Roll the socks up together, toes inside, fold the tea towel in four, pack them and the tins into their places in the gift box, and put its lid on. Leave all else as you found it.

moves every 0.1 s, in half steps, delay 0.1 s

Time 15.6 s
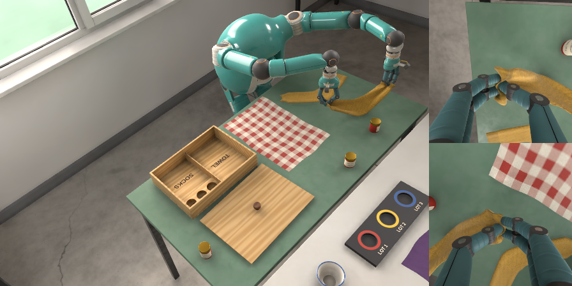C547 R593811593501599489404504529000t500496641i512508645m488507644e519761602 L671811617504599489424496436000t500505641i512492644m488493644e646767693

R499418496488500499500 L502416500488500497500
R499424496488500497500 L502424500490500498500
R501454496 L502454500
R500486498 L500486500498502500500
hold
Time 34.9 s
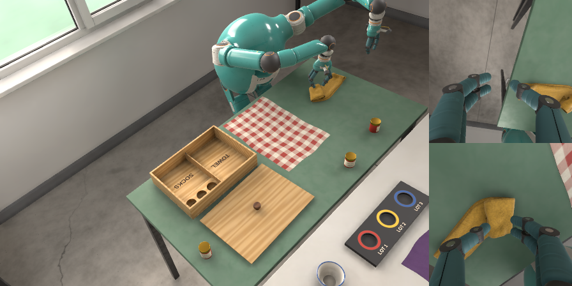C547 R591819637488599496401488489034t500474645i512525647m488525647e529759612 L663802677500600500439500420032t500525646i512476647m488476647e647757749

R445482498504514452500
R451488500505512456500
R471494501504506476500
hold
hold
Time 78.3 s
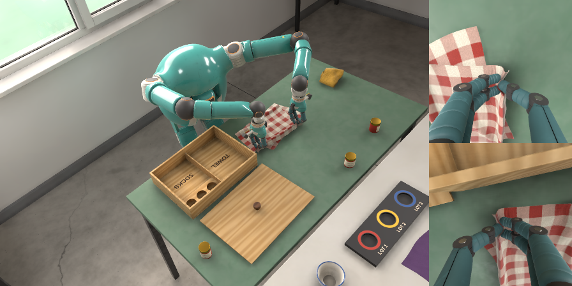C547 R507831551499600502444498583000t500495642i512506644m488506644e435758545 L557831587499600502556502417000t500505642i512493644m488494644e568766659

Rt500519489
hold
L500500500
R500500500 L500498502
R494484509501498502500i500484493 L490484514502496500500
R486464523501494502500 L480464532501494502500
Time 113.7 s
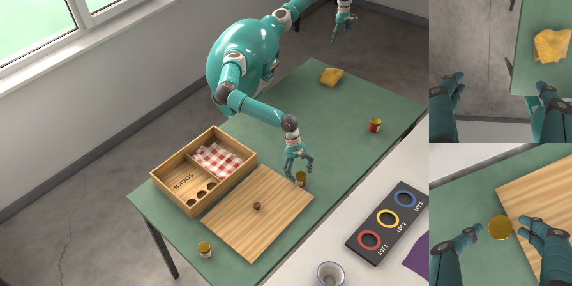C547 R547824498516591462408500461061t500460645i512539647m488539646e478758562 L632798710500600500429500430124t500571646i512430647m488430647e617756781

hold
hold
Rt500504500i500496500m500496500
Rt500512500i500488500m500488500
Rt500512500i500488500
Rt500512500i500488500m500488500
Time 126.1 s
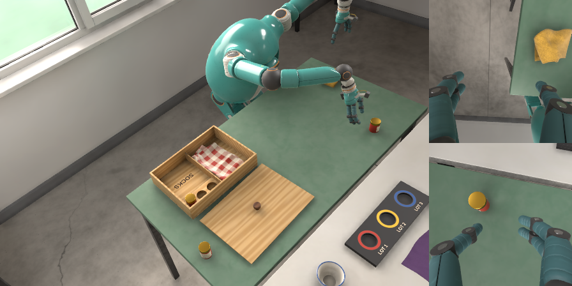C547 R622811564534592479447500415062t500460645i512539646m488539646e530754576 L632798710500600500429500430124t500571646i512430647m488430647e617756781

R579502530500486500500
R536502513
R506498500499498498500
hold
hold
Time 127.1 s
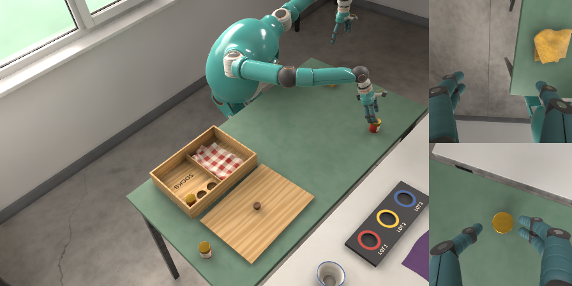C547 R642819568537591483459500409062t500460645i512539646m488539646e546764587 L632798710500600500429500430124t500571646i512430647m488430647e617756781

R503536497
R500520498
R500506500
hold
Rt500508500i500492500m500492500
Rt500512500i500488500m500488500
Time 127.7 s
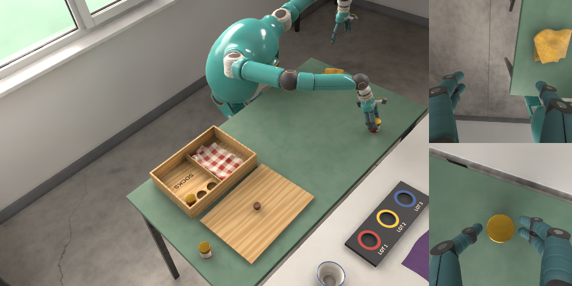C547 R643826567537591483459500409062t500460645i512539646m488539646e547768587 L632798710500600500429500430124t500571646i512430647m488430647e617756781

Rt500512500i500488500m500488500
Ri500493500m500493500
Rt500505499
Rt500510497i500494498m500493498
Rt500516495i500489497m500488497
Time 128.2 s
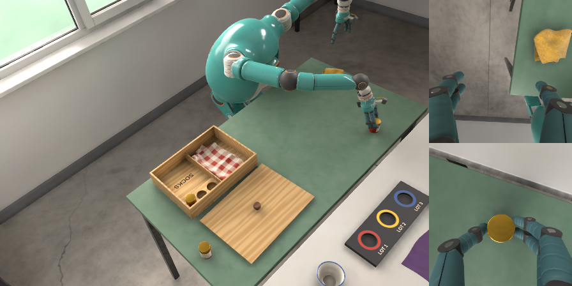C547 R643826567537591483459500409040t500471646i512528646m488528647e547768587 L632798710500600500429500430124t500571646i512430647m488430647e617756781

Ri500488497
Rt500516495i500488497m500487497
hold
Ri500488497m500487497
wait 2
R500478500
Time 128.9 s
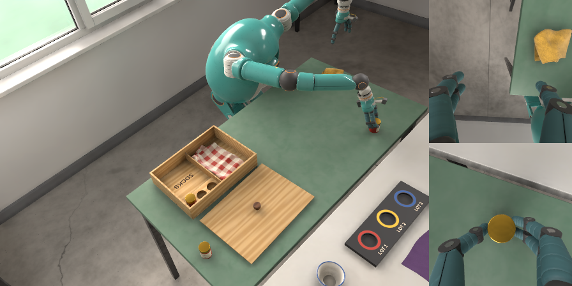C547 R643826567537591483459500409037t500473645i512527646m488527646e547768587 L632798710500600500429500430124t500571646i512430647m488430647e617756781

R500454500
R500444500
R496446501
R486450497500502500500
R473454491500506500500
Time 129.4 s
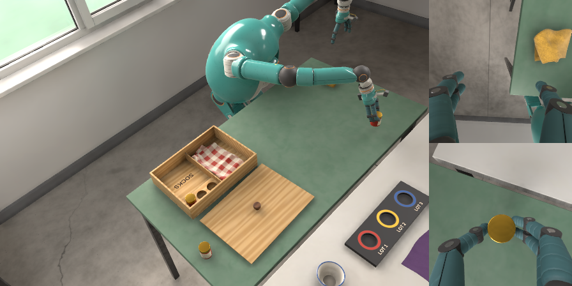C547 R642814567537591483459500409037t500473645i512527646m488527646e547763588 L632798710500600500429500430124t500571646i512430647m488430647e617756781

R447464482500512500500
R422470474502516500500
R409474467502518500500
R407476468500518502500
R407480468500518502500e416468464
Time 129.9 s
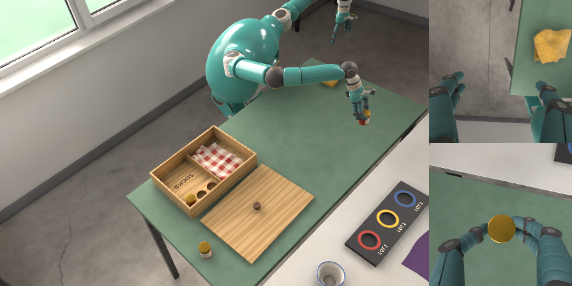C547 R624805560535591478447500415037t500473645i512527646m488527646e531754577 L632798710500600500429500430124t500571646i512430647m488430647e617756781

R407480468502520500500
R403484467502520500500
R401490467500520502500
R400496464500520502500
R400498464502520500500
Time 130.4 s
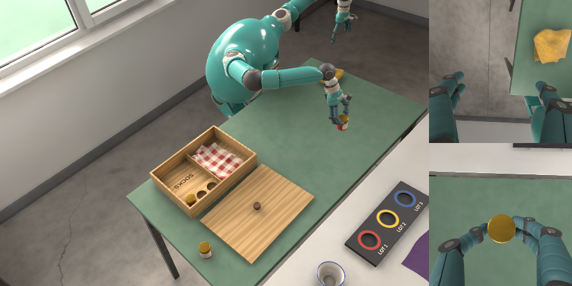C547 R600801552531591473433500425037t500473645i512527646m488527646e507748568 L632798710500600500429500430124t500571646i512430647m488430647e617756781

R400500464502520500500
R399500466500520502500
R399500466500520502500e416502499
R400500464500522500500e417504504
R400500464502522500500
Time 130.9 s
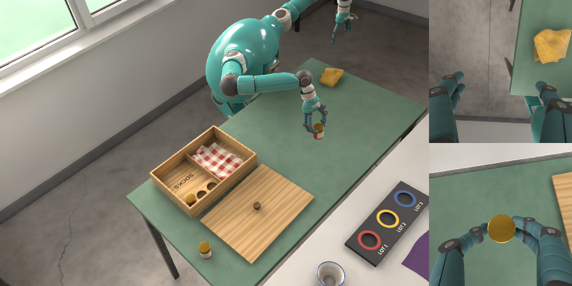C547 R569801541524591467419500441037t500473645i512527646m488527646e483749565 L632798710500600500429500430124t500571646i512430647m488430647e617756781

R398502464501520502500
R398500464500520502500
R400500464500520500500
R399500466500520500500
R400500464500522502500
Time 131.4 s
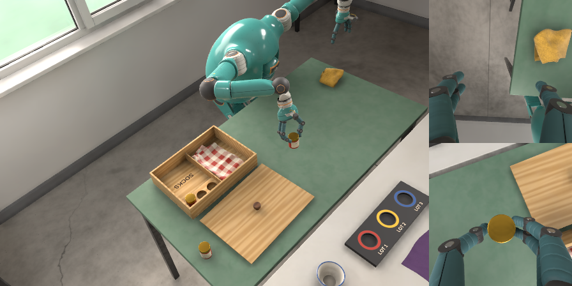C547 R541801531518591463409501458037t500473645i512527646m488527646e460754567 L632798710500600500429500430124t500571646i512430647m488430647e617756781

R400500464501522502500
R400500464502520500500
R399500466500520500500e443526529
R400500464500522500500e450530527
R400500464500522500500e453522529
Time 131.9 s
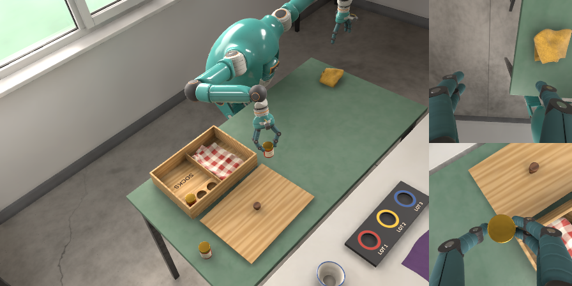C547 R516801522511592461403501475037t500473645i512527646m488527646e443760575 L632798710500600500429500430124t500571646i512430647m488430647e617756781

R400500464500520502500e457516530
R400500464500520502500e464516528
R400498464500522500500e469516525
R400500464500522500500e471514526
R400500464500520500500e476510523
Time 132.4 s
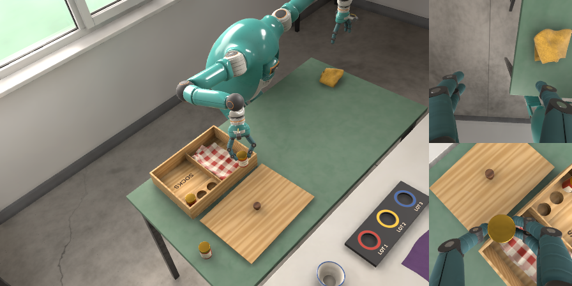C547 R488801511503592460400501495037t500473645i512527646m488527646e432765582 L632798710500600500429500430124t500571646i512430647m488430647e617756781

R400500464500520502500e481506520
R400500464500520502500e486506515
R400500464500522502500e492504508
R400500464500522500500e495502505
R402502465500520500500e500498500
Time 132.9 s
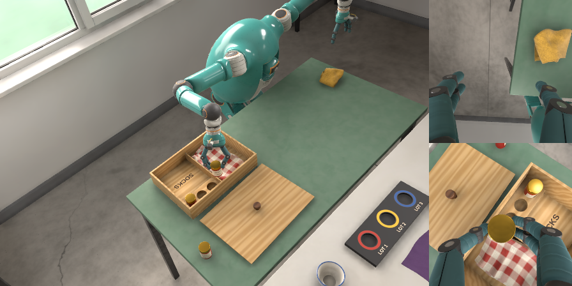C547 R457801500494592461401500517037t500473645i512527646m488527646e427767587 L632798710500600500429500430124t500571646i512430647m488430647e617756781

R411506467500518502500e502498499
R436516476498514501500
R460530486498508500500t500515496m500486496
R479542493500504500500
R492548498
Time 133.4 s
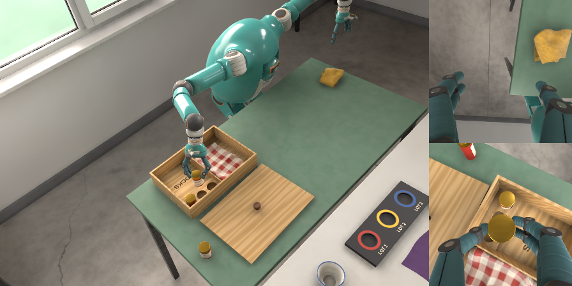C547 R439807494489592462404501529037t500473645i512527646m488527646e427767587 L632798710500600500429500430124t500571646i512430647m488430647e617756781

R498552500
R500550500e495514505
R502530500
hold
hold
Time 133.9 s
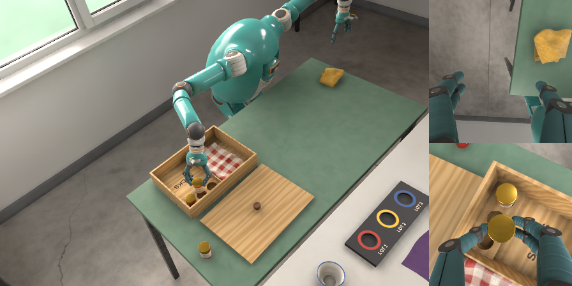C547 R438818493489592462404500529037t500473645i512526646m488527646e426770588 L632798710500600500429500430124t500571646i512430647m488430647e617756781

hold
R505502495491502504500
R511506490481502510500
R513506489477500511500
R511506488477500509500
R508510494486500505500
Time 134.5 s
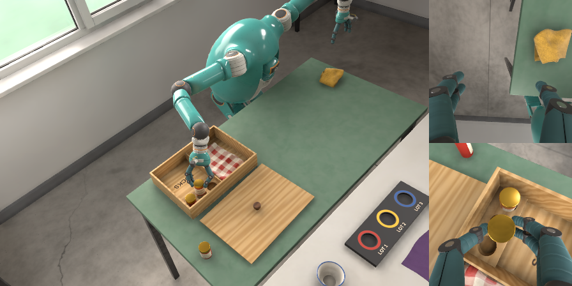C547 R440818492484586452405499530037t500473645i512526646m488527646e424770590 L632798710500600500429500430124t500571646i512430647m488430647e617756781

R504512499
R501510504e498508501
R502508507e498508501
R501510502507500498500e503506497
R499512496514500495500e512500485
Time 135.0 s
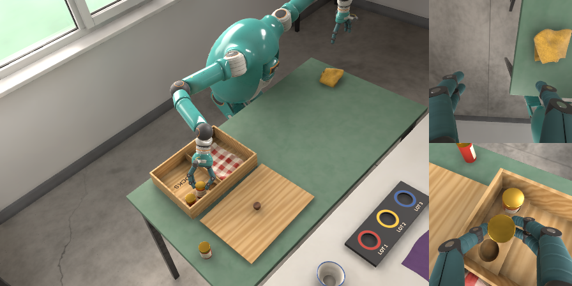C547 R441821491482583447405498530037t500473645i512526646m488527646e423771591 L632798710500600500429500430124t500571646i512430647m488430647e617756781

R498510491516500494500
R497510489518500494500
R497512489518500494500
R499510489516498496500
R498506493509500498500
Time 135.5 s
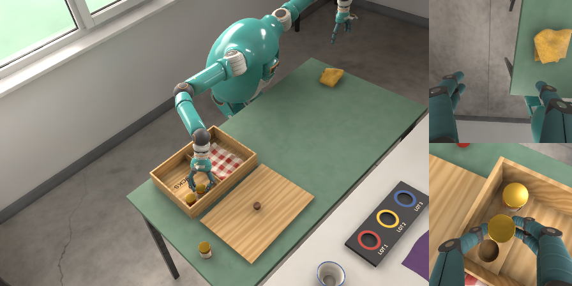C547 R441824490486590458405499530037t500473645i512526646m488527646e428769585 L632798710500600500429500430124t500571646i512430647m488430647e617756781

hold
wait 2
Rt500508498i500494499m500493499
Rt500501500i500500501m500500501
Rt500499500i500502500m500502500
R498502501t500497500i500503500m500503500
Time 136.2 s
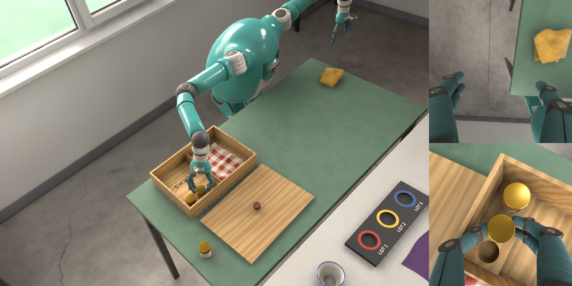C547 R441825489487592463405498530038t500472645i512527646m488528646e430769583 L632798710500600500429500430124t500571646i512430647m488430647e617756781

hold
Rt500498500i500502500
hold
hold
R500498500t500499500i500501500
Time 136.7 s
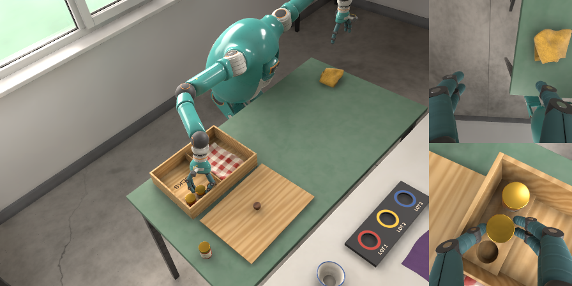C547 R440825489487592463405498530044t500469645i512530646m488530646e430769583 L632798710500600500429500430124t500571646i512430647m488430647e617756781

R501494502m500501500
R502486509t500498500i500502500m500502500
R503472513
R505456520t500497500i500503500m500503500
R510444527
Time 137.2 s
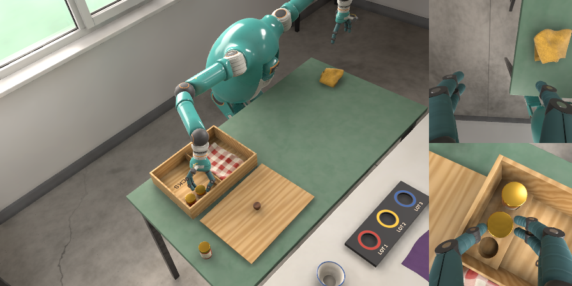C547 R441823490487592463405498530046t500468645i512531646m488531646e429768584 L632798710500600500429500430124t500571646i512430647m488430647e617756781

R522444534500496500500t500497500i500503500m500503500e486500515
R545456536500492500500e489506512
R568472534500488500500t500494500i500506500m500506500e494506507
R589488533500482498500t500495500
R599500531502480499500m500504500
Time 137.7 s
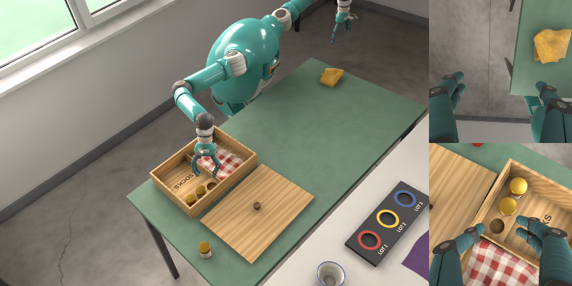C547 R450809500489592462403499524054t500464645i512535646m488535646e425769588 L632798710500600500429500430124t500571646i512430647m488430647e617756781

R602502530502478500500
R602502530500478500500e517496482
R601502532500480498500e520500478
R601502532500480498500
R601502532500478500500
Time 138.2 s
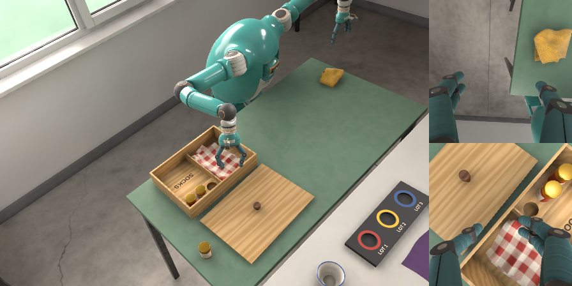C547 R478809508497592461400499505062t500460645i512539646m488539646e429767585 L632798710500600500429500430124t500571646i512430647m488430647e617756781

R602502530500478500500
R602500530500478498500
R601500532500480498500
R599502531500480498500
R602502530500478498500
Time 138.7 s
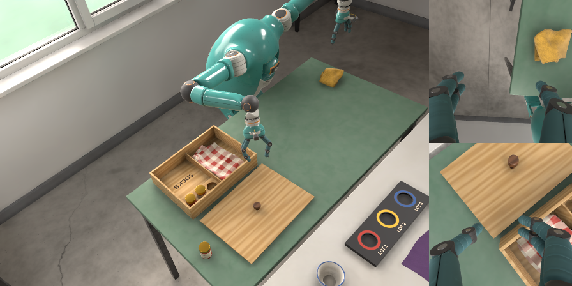C547 R506810517505592461401499485062t500460645i512539646m488539646e439762577 L632798710500600500429500430124t500571646i512430647m488430647e617756781

R602502530500478500500
R602500530500478500500
R601500532500480498500
R601502532500480498500
R602502530500478500500e573476479
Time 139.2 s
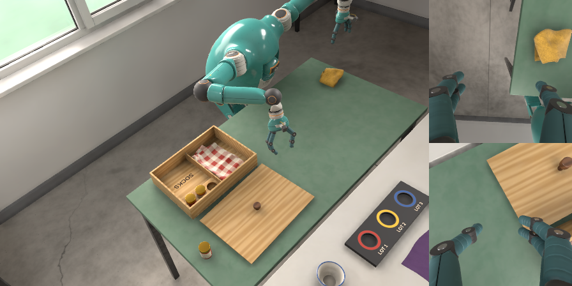C547 R532810525512592463406499467062t500460645i512539646m488539646e455756569 L632798710500600500429500430124t500571646i512430647m488430647e617756781

R602500530498478500500e576474484
R602498530499478498500
R602502530500480498500
R602502530500480498500
R601502532500478500500
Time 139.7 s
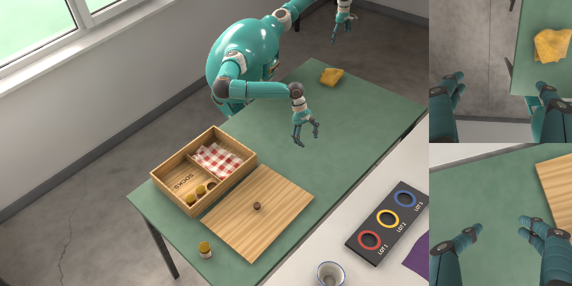C547 R563810535521592466415500447062t500460645i512539646m488539646e477751564 L632798710500600500429500430124t500571646i512430647m488430647e617756781

R601500532498478500500
R601500532500480498500e587492507
R602502530500480498500
R602500530499478498500
R602502530499478498500
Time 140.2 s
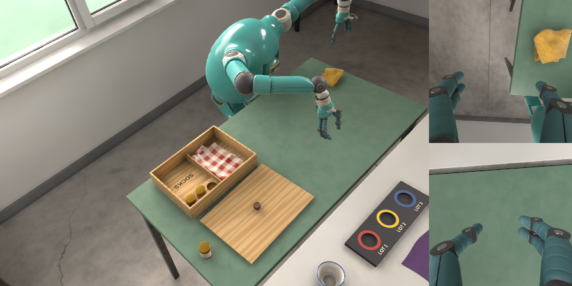C547 R591811544527592471427500432062t500460645i512539646m488539646e501749566 L632798710500600500429500430124t500571646i512430647m488430647e617756781

R602502530500478500500
R602502530500478500500
R602500530499480498500
R600502529499480498500
R577500523500484498500
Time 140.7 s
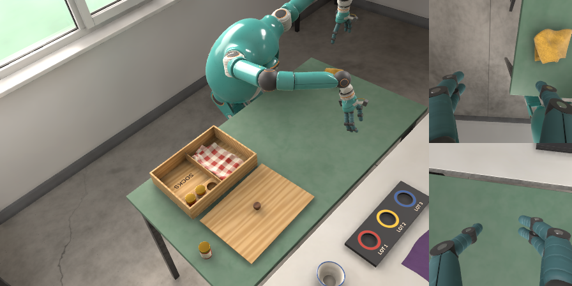C547 R620811552533592477443500418062t500460645i512539646m488539646e526754573 L632798710500600500429500430124t500571646i512430647m488430647e617756781

R536502511
hold
R499498498498500500500
hold
R500500500
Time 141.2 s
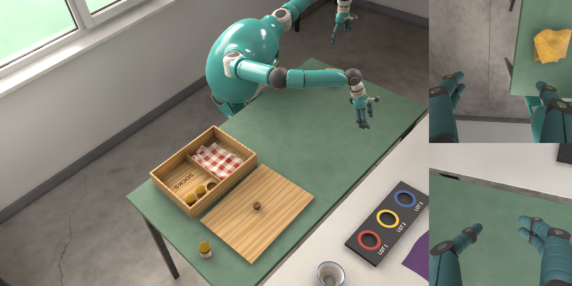C547 R630811556535591480449501414062t500460645i512539646m488539646e535757579 L632798710500600500429500430124t500571646i512430647m488430647e617756781

B500499499
B500496497
B499491494
B498485490
B498480487
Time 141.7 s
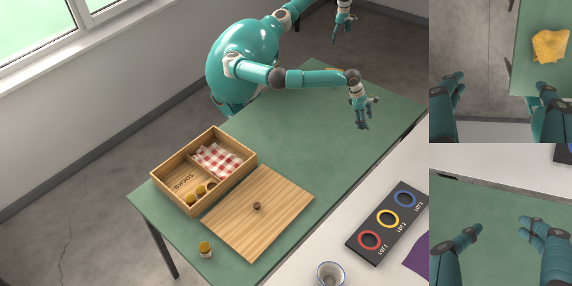C547 R627811553535591479448500415062t500460645i512539646m488539646e533757577 L631798708500600500428499431124t500571646i512430647m488430647e617756779

B497477484
B497473482
B497470479
B496468478
B496466476
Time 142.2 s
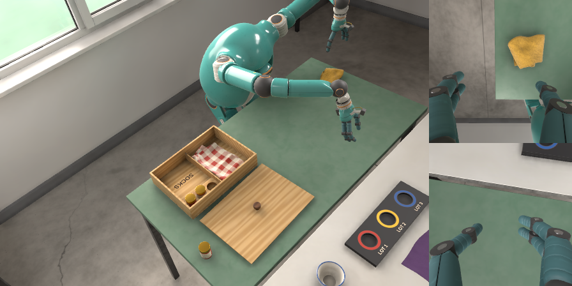C547 R611811538533591477443500418062t500460645i512539646m488539646e516757566 L623798692500600500424499435124t500571646i512430647m488430647e612756762

B496464475
B495463475
B495464475
B496464476
B496466477
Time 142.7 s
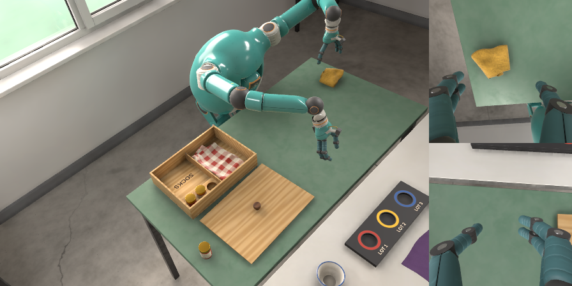C547 R578811512531591474435500424062t500460645i512539646m488539646e489757551 L606798664500600500418500443124t500571646i512430647m488430647e604756737

B496468478
B496470479
B497473482
B498478484
B498482487
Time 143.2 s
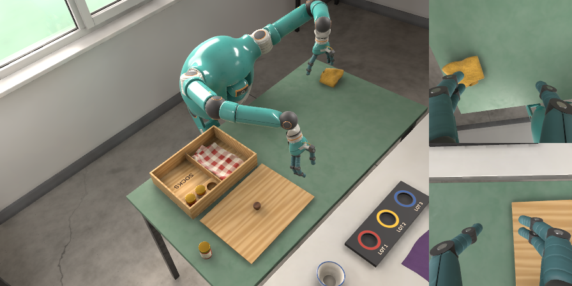C547 R551811494529591471429500429062t500460645i512539646m488539646e465757540 L591798643500600500414500450124t500571646i512430647m488430647e595756716

B498486490
B499491494
B500496497
B501497498
B502495496
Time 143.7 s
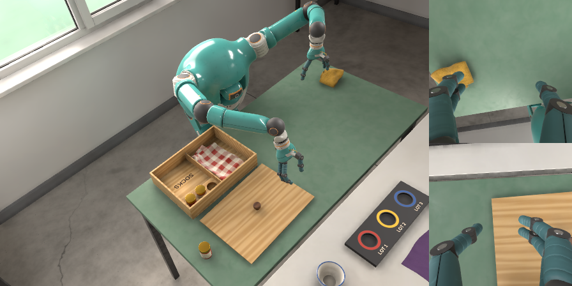C547 R539811488528591470427500432062t500460645i512539646m488539646e455757536 L584798635500600500412500453124t500571646i512430647m488430647e591756708

B503490493
B504484490
B506479487
B507475484
B508472481
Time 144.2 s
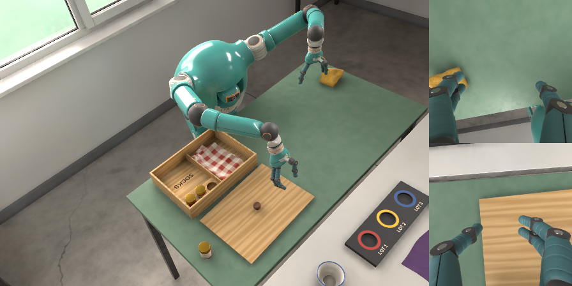C547 R530811480527591469425500434062t500460645i512539646m488539646e448757531 L580798626500600500411499455124t500571646i512430647m488430647e588756698

B509469479
B510466477
B510465476
B510464475
B511463475
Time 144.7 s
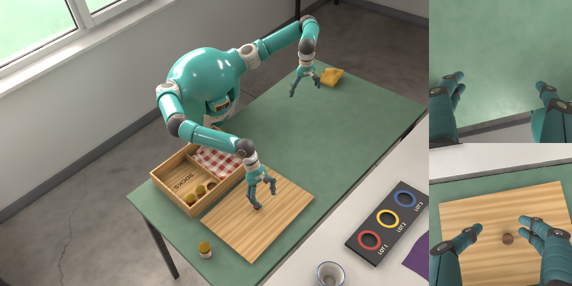C547 R504811460524591467420500440062t500460645i512539646m488539646e426757518 L566798602500600500407500463124t500571646i512430647m488430647e580756673

B511463476
B510465476
B509467477
B509469479
B508471481
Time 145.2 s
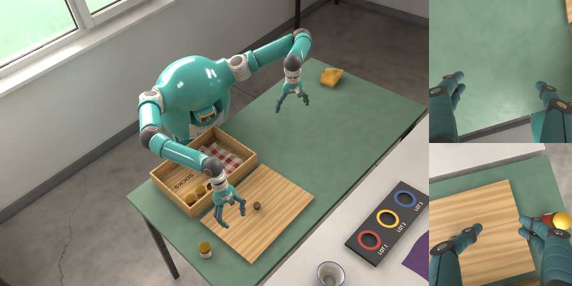C547 R473812440521591465414500448062t500460645i512539646m488539646e400757505 L547798576500600500404500472124t500571646i512430647m488430647e568756646

B507475483
B506479486
B505484489
B504489492
B502494496
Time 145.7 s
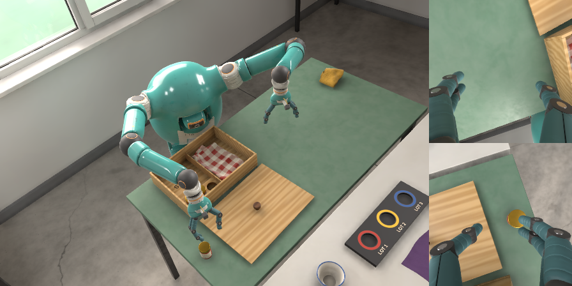C547 R451811429519591464412500453062t500460645i512539646m488539646e383757498 L533798560500600500403500477124t500571646i512430647m488430647e559756628

hold
hold
hold
hold
hold
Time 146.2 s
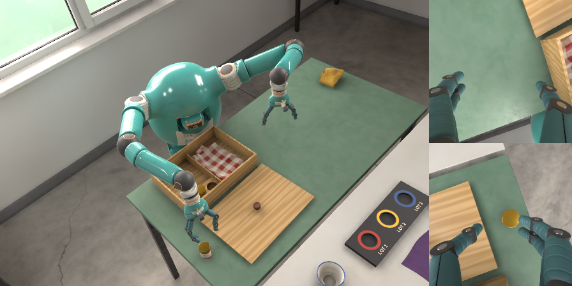C547 R449811428519591464411500454062t500460645i512539646m488539646e381757498 L532798558500600500402500478124t500571646i512430647m488430647e557756626

R484522482
R470542464500502500500
R479554468
R497550481
R502544492
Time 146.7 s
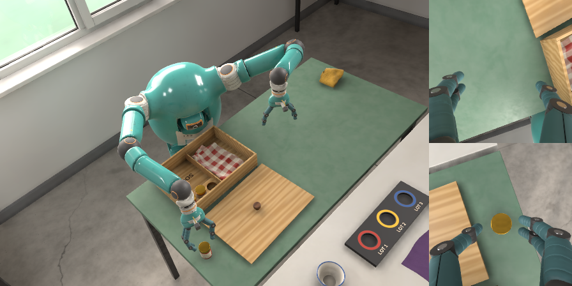C547 R445819423518591464411500455062t500460645i512539646m488539646e381762496 L532798558500600500402500478124t500571646i512430647m488430647e557756626

R501536496
R502522500
hold
hold
Rt500504500i500496500m500496500
